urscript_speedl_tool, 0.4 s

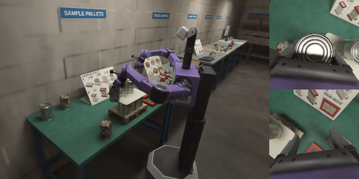R 24 558 1587, -46 88 -6, -12 1 99, 94. L -118 562 1159, -43 88 21, 44 0 90, 89. Base. Camera 847, 3 42 91, 100 -6 0

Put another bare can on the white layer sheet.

speedl(in_tool([-0.042, 0.224, 0.067, -0.26, 0.01, 0.47]), a=5) # right
rq_move(0) # right
speedl(in_tool([-0.119, 0.185, -0.069, -0.13, 0.01, 0.25]), a=5) # left
rq_move(40) # left
set_base([0.000, 0.000, 0.000])
